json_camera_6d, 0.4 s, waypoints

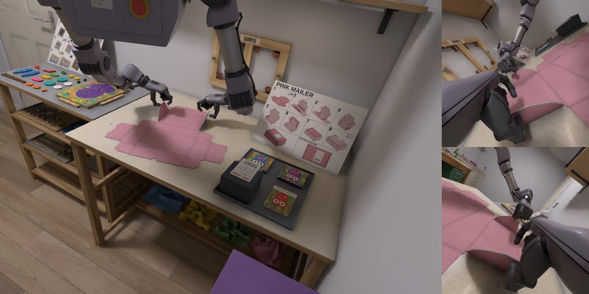R -80 -168 1323, -46 66 59, -83 -56 -3, 24, tips 15 18 109, 23 71 109, 5 44 74, -11 40 66, -27 38 60. L -287 -214 1347, 26 82 52, -96 16 24, 23, tips 15 -20 109, 23 -72 110, 5 -43 74, -11 -40 66, -27 -38 59. Base. Camera 676, 12 -82 -56
{"right": {"position": [-0.080, -0.168, 1.323], "rotation": [-0.311, 0.507, -0.804, -0.829, -0.558, -0.031], "gripper": 0.024, "thumb": [0.015, 0.018, 0.109], "index": [0.023, 0.071, 0.109], "middle": [0.005, 0.044, 0.074], "ring": [-0.011, 0.040, 0.066], "little": [-0.027, 0.038, 0.060]}, "left": {"position": [-0.287, -0.214, 1.347], "rotation": [-0.111, 0.556, -0.823, -0.959, 0.157, 0.236], "gripper": 0.023, "thumb": [0.015, -0.020, 0.109], "index": [0.023, -0.072, 0.110], "middle": [0.005, -0.043, 0.074], "ring": [-0.011, -0.040, 0.066], "little": [-0.027, -0.038, 0.059]}, "base": [0.000, 0.000, 0.000]}

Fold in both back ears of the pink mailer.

{"right": {"position": [-0.068, -0.166, 1.322], "rotation": [-0.310, 0.507, -0.804, -0.830, -0.557, -0.032], "gripper": 0.022, "thumb": [0.015, 0.021, 0.108], "index": [0.023, 0.072, 0.110], "middle": [0.005, 0.044, 0.074], "ring": [-0.011, 0.040, 0.066], "little": [-0.027, 0.038, 0.060]}, "left": {"position": [-0.299, -0.218, 1.348], "rotation": [-0.112, 0.556, -0.824, -0.959, 0.158, 0.237], "gripper": 0.022, "thumb": [0.016, -0.020, 0.109], "index": [0.023, -0.072, 0.109], "middle": [0.005, -0.043, 0.074], "ring": [-0.011, -0.040, 0.066], "little": [-0.027, -0.038, 0.059]}, "base": [0.000, 0.000, 0.000]}
